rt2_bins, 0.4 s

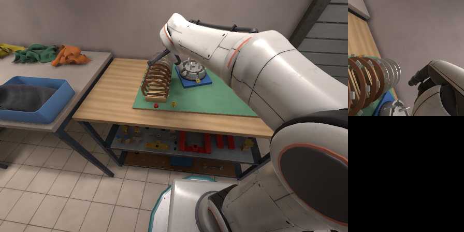R 652 206 946, 40 -25 -88, 85 46 26, 100, tips 21 -16 175, 21 148 176, 9 62 105, -14 57 94, -30 55 84. Base. Head 5 52. Camera 16 164 1313, 62 6 -78, 9 -100 0

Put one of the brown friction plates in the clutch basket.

0 81 161 128 85 112 212 69 128 128 128 128 128 128 128 128 128 128 128 128 128 128 128 128 128 128 128 128
